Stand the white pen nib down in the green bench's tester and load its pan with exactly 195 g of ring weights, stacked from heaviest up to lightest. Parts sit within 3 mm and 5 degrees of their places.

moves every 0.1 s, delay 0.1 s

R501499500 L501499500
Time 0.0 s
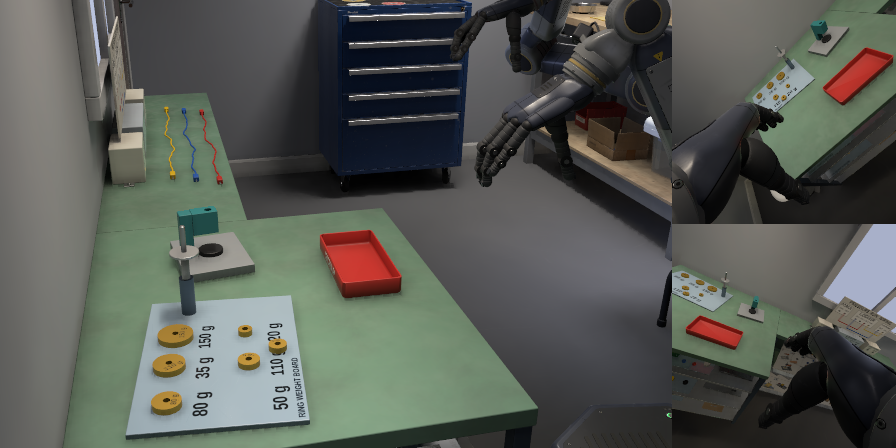C523 R574563606481595476402479494096t515488623i521606624m504606625r487607622l472604602e614571680 L566579488500600500600500504096t515512623i521394624m504394625r487393622l472396602e626593465

Re495505496
Re489512491
Re486515487 L501500501
hold
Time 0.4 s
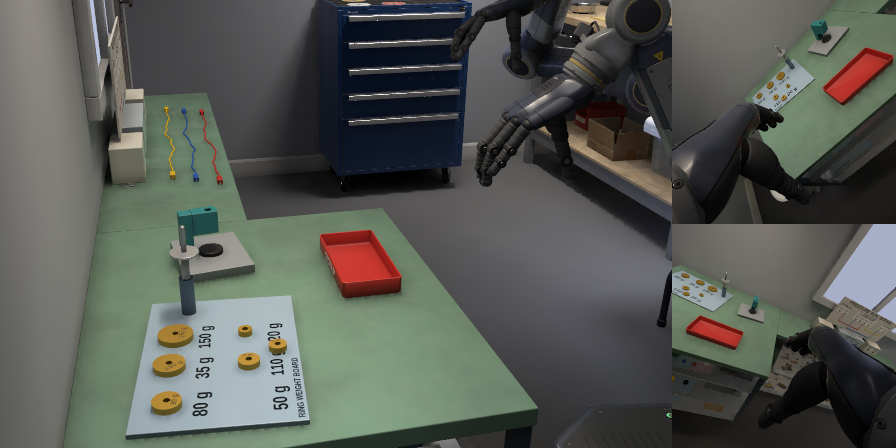C523 R574563606481595476402479494096t515488623i521606624m504606625r487607622l472604602e610574677 L566579488500600500600500504096t515512623i521394624m504394625r487393622l472396602e626593465

R501500501
hold
hold
hold
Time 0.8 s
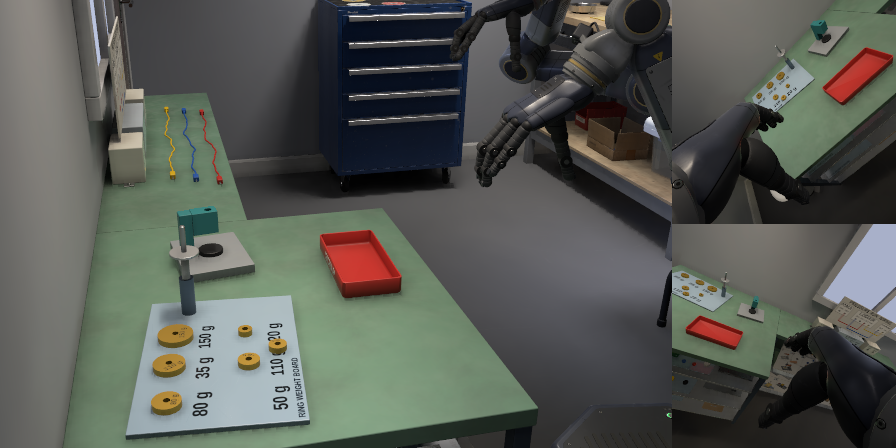C523 R574563606481595476402479494096t515488623i521606624m504606625r487607622l472604602e610575676 L566579488500600500600500504096t515512623i521394624m504394625r487393622l472396602e626593465

hold
B503499500
B510498500
B520495500
B529493500
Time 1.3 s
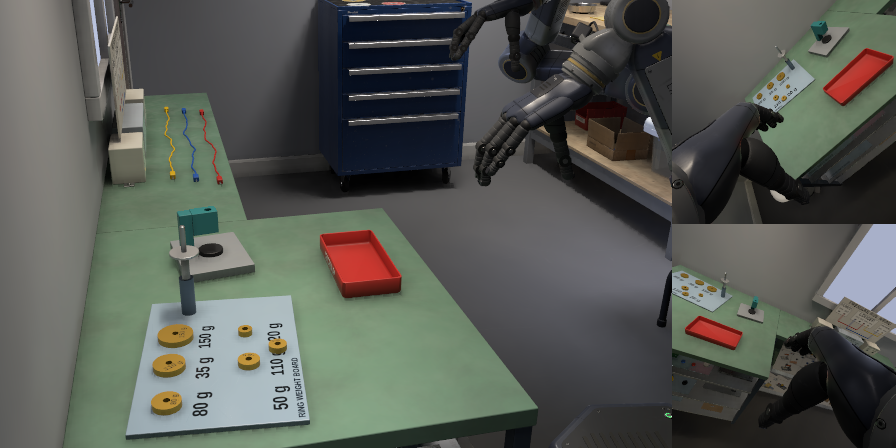C523 R573563606481595476403478494096t515488623i521606624m504606625r487607622l472604602e608575676 L565579488500600500600500504096t515512623i521394624m504394625r487393622l472396602e624593466

B537491500
B544489500
B550487500
B553487500
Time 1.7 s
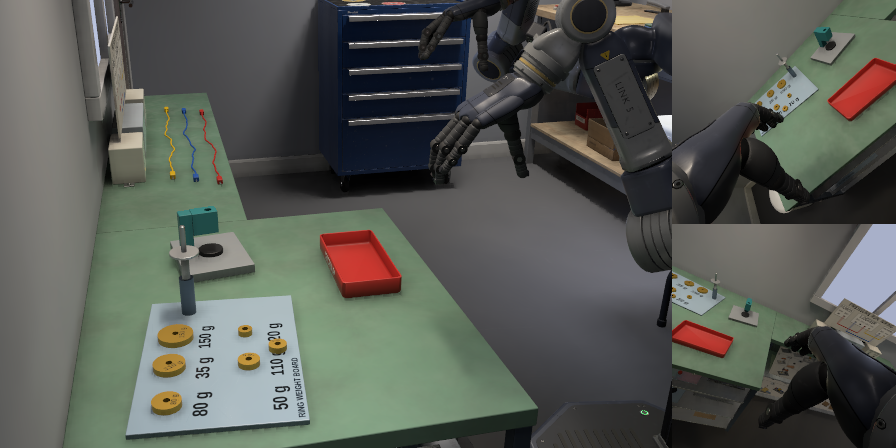C523 R556563610481595476402479494096t515488623i521606624m504606625r487607622l472604602e592575680 L549579491500600500600500504096t515512623i521394624m504394625r487393622l472396602e608593469

B554487500
B553487500
B551487500
B547489499
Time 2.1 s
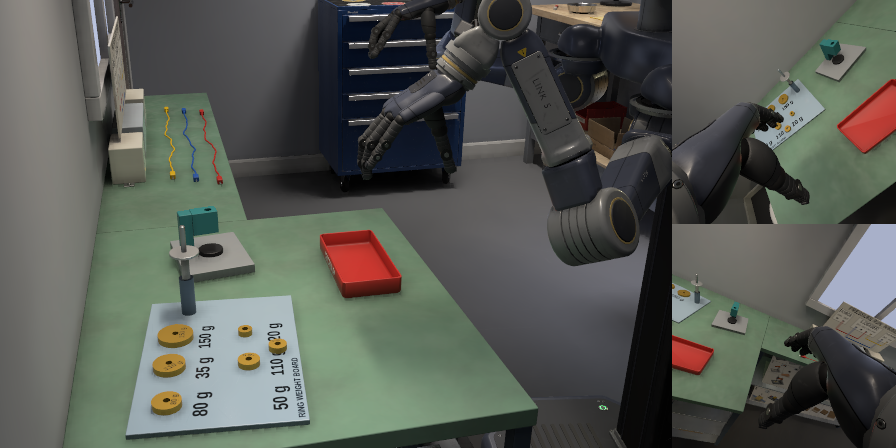C523 R529564615481595476402479494096t515488623i521606624m504606625r487607622l472604602e563575686 L521579497500600500600500504096t515512623i521394624m504394625r487393622l472396602e579593475

B541490499
B533492500
B525494501
B516496500
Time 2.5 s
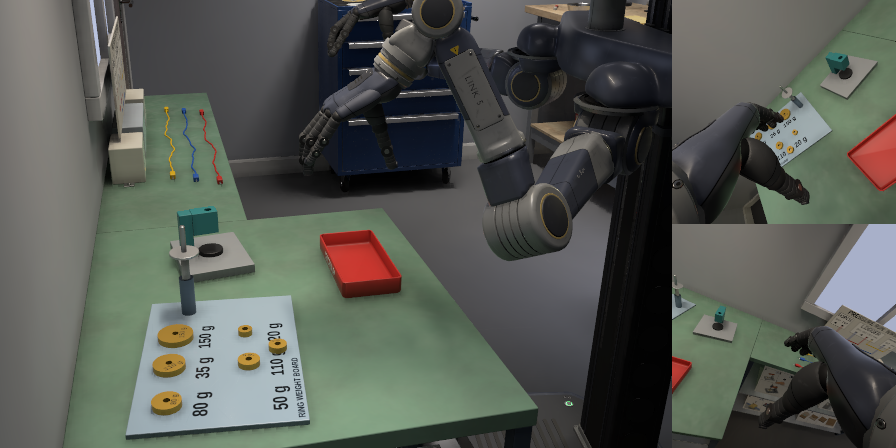C523 R513564619481595476402479494096t515488623i521606624m504606625r487607622l472604602e550575689 L505579500500600500600500504096t515512623i521394624m504394625r487393622l472396602e566593478

hold
hold
hold
hold
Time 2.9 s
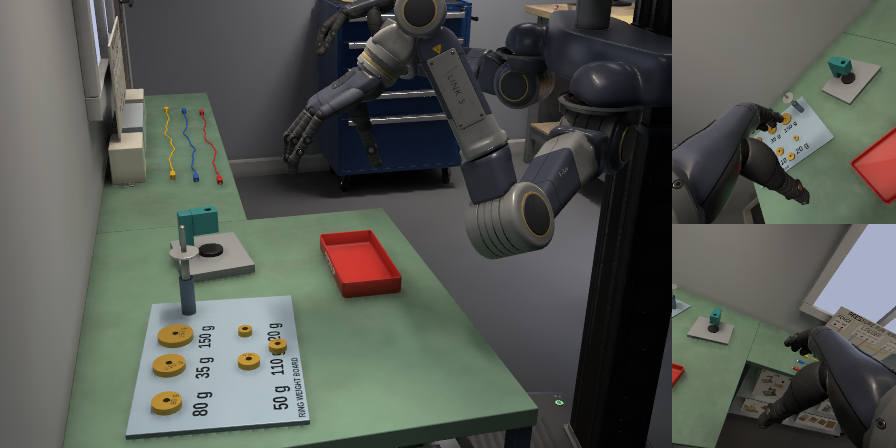C523 R510563620481595476402479494096t515488623i521606624m504606625r487607622l472604602e546575689 L502579501500600500600500504096t515512623i521394624m504394625r487393622l472396602e562593478

hold
hold
hold
hold
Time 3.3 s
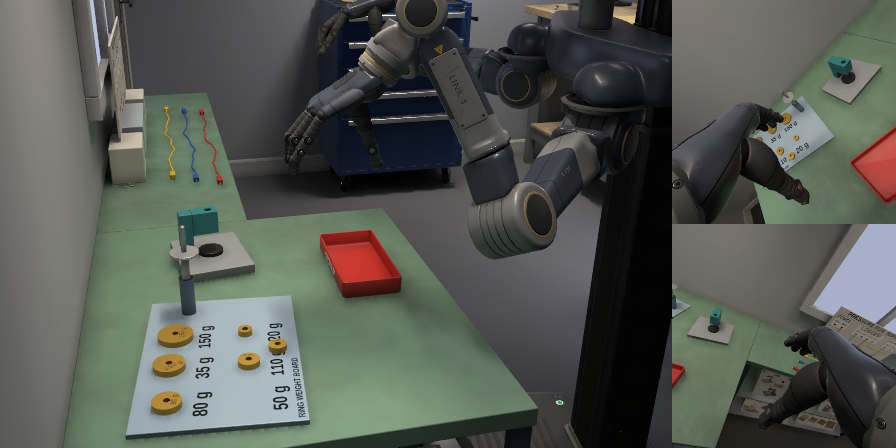C523 R510563619481595476402479494096t515488623i521606624m504606625r487607622l472604602e546575689 L502579501500600500600500504096t515512623i521394624m504394625r487393622l472396602e561593479

hold
Li499500500m500507500r500502500
Li497500500m500533494r500520501l501508504
Li495500500m501556473r501552487l503537506
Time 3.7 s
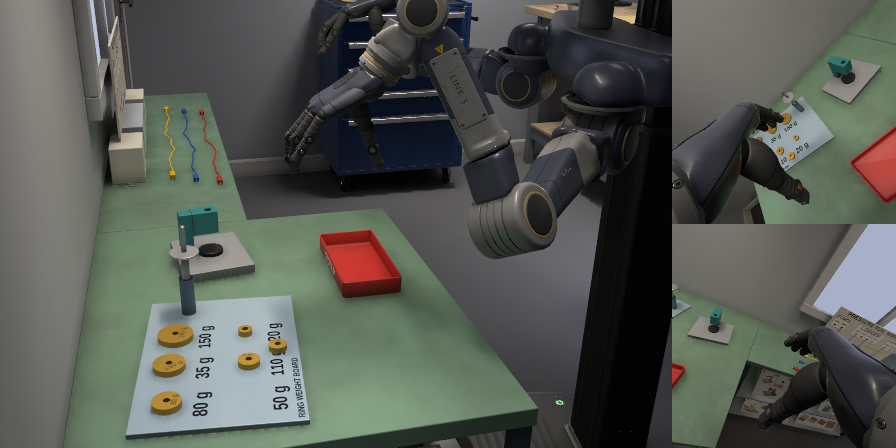C523 R510563619481595476402479494096t515488623i521606624m504606625r487607622l472604602e546575689 L502579501500600500600500504096t515512623i521394624m504395625r487393622l472396602e562593479

Li495500500m502552457r502563458l507561486
Lm501529460r502543447l506555457
Lr502515460l505528453
Lm501503491r501502486l501504471
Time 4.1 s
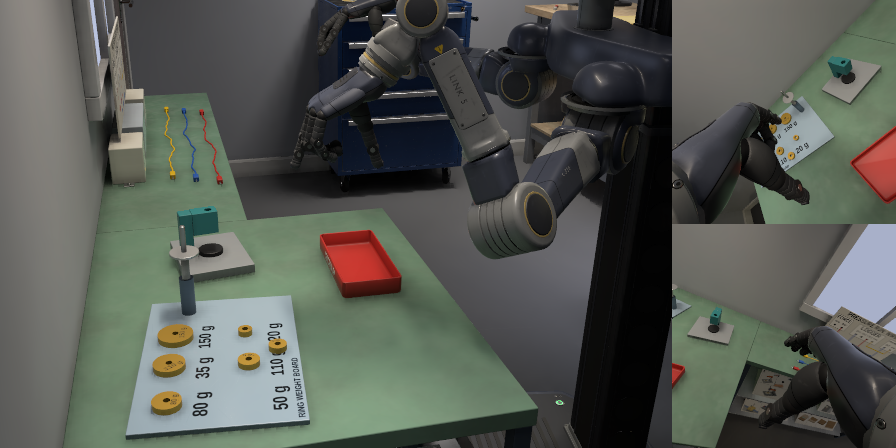C523 R510563619481595476402479494096t515488623i521606624m504606625r487607622l472604602e546575689 L502579501500600500600500504072t515512623i516395624m505455586r489459585l478457590e561593479

Lm501500494r500500498l500499491
Lr500500498l500499497
Lr500499496
Ll500500499
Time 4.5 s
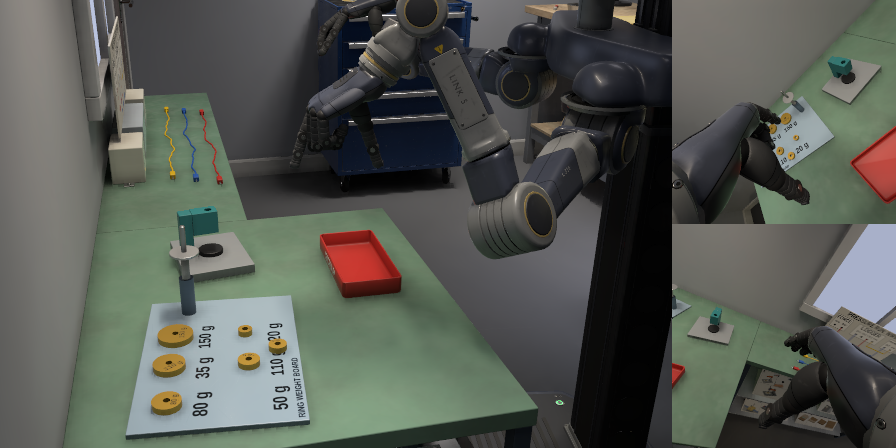C523 R510563619481595476402479494096t515488623i521606624m504606625r487607622l472604602e546575689 L502579501500600500600500504072t515512623i515395624m506456575r490460569l479461561e561593479

Lr500500498
hold
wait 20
L500500501499501500500t500499500i500502501
L493501502497505502500t500491502i500515502e503496497
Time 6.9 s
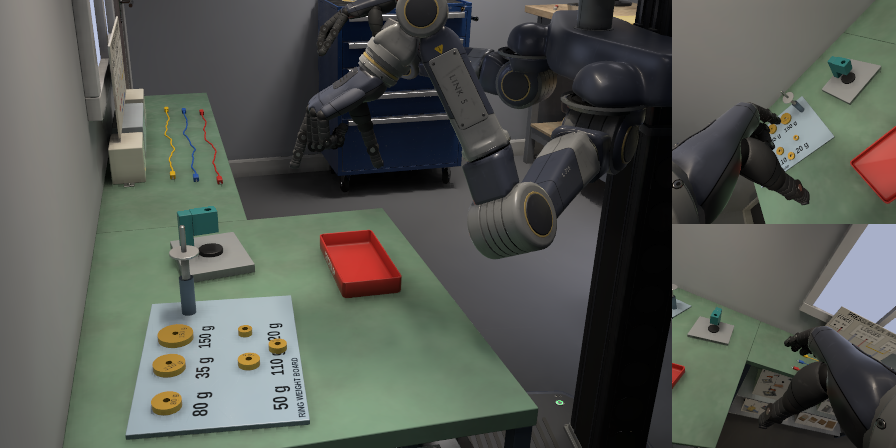C523 R510563619481595476402479494096t515488623i521606624m504606625r487607622l472604602e546575689 L502579501500600500600500504072t515512623i515395624m507456574r490460566l479461560e561593479

L486502504494509503500t500489501i500517501e506494494
L482504504491512504500t500485501e506491494
L480505505490514505500t500488500i500510500e504493496
L479505505490515506500t500489500i500513500e500499500
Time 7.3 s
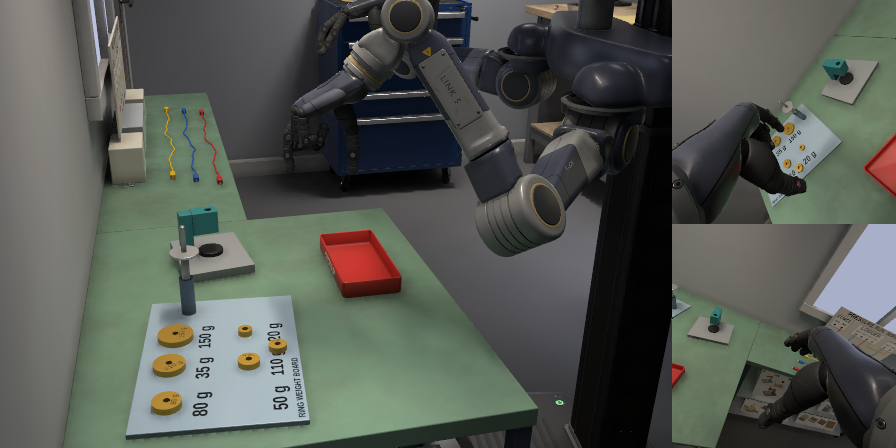C523 R510563619481595476402479494096t515488623i521606624m504606625r487607622l472604602e546575689 L493581502494599488599504486047t515497625i515413625m507456574r490460566l479461560e564589476

L479505504490515506500t500488500i500513500
L480506504490515505500t500489500i500512500
L480506504490515505500t500490500i500505500
L480506504490515506500t500491500i500505500
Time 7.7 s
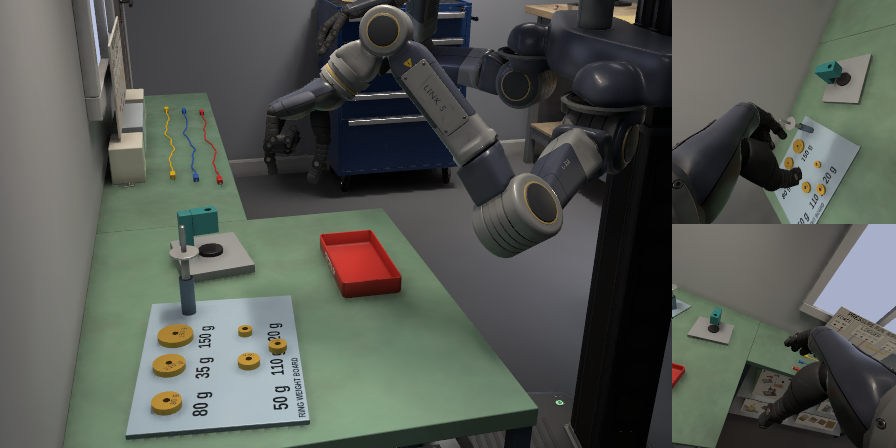C523 R510563619481595476402479494096t515488623i521606624m504606625r487607622l472604602e546575689 L484583503484596477593507465028t515485625i515427625m507456574r490460566l479461560e563590477

L481506503489515506500t500502500i500502500
L482507503489515505500t500492499i501513498m500500499r500500499l500500499
L481508503490514505500t500497500i500502500m499500500r499500500l501500500
L476510502491513505500t500495500r500500501
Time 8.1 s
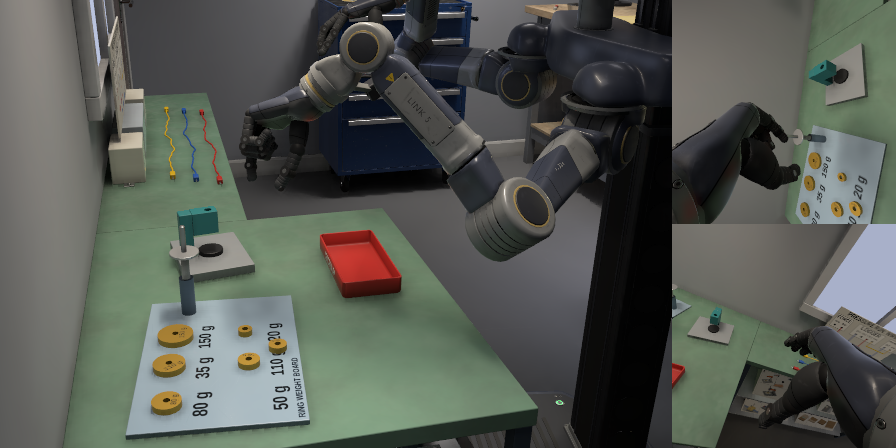C523 R510563620481595476402479494096t515488623i521606624m504606625r487607622l472604602e546575689 L475586504470589467582506443019t515479624i516435625m507456574r490460566l479461559e561592479

L470513501492513505500t500492499i500505499r500500499
L465517500491513505500t500499500i500498500r501500500
L463519500491513505500
L471516499493510504500i499494501
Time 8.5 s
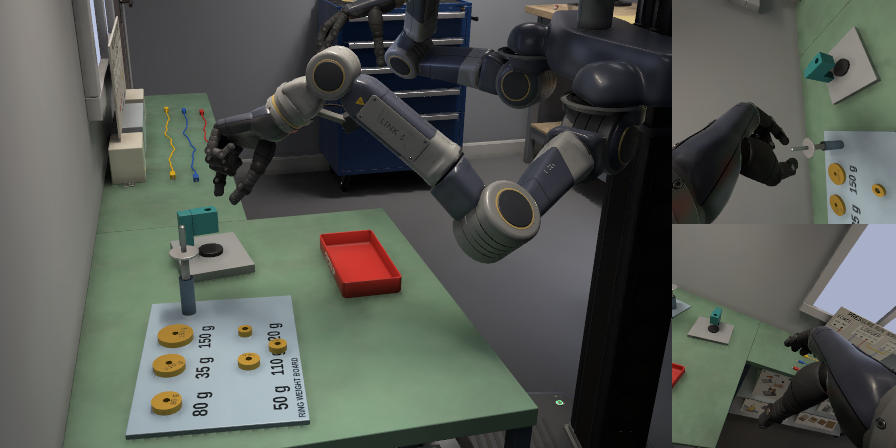C523 R510563619481595476402479494096t515488623i521606624m504606625r487607622l472604602e546575689 L458594504455581462567502426014t515474624i516433625m506456574r491460566l479461560e556595484

L482511499495507503500
L492504499i499499500r499500500
hold
L501499500
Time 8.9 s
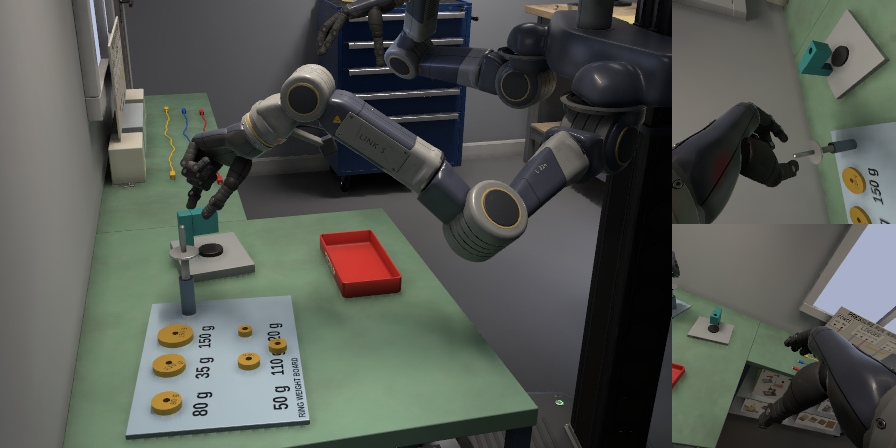C523 R510563620481595476402479494096t515488623i521606624m504606625r487607622l472604602e546575689 L452597504451578461562500422017t515476624i515431625m506456574r490460566l479461560e554596486

hold
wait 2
L502499501
L503498501
hold
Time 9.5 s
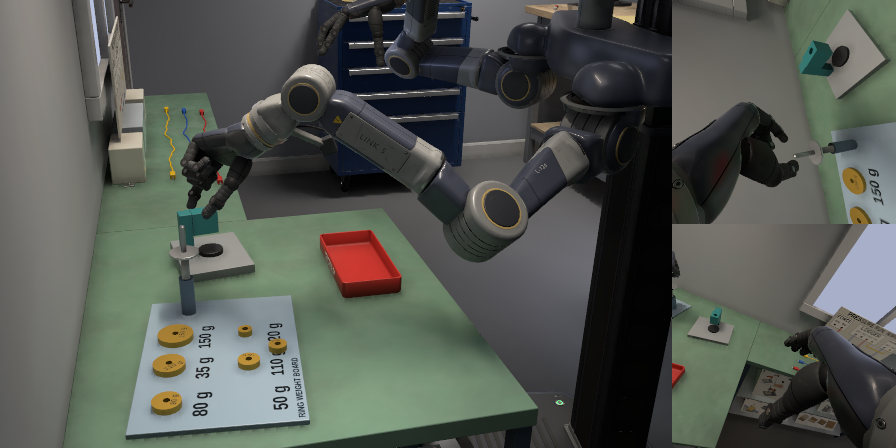C523 R510563620481595476402479494096t515488623i521606624m504606625r487607622l472604602e546575689 L452597504451578461562500422017t515476624i515431625m506456574r490460566l479461560e554596486

hold
hold
L496506498499501500500t500498500
L491512495t500496499i500503499m501500499r500500498l500500499
L490515494t500496500i500502500m501500500r501500500l499500500
